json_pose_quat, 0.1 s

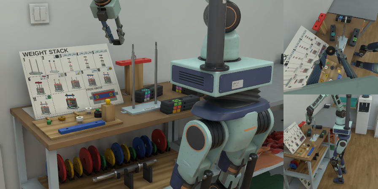R 422 185 316, 34 -47 -81, -82 -57 -1, 35. Base. Camera -869 951 502, 79 -55 -27, -57 -82 0
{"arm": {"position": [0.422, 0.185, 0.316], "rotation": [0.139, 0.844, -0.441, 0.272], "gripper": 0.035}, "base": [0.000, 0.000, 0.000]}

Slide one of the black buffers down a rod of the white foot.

{"arm": {"position": [0.423, 0.137, 0.334], "rotation": [0.150, 0.831, -0.465, 0.265], "gripper": 0.000}}
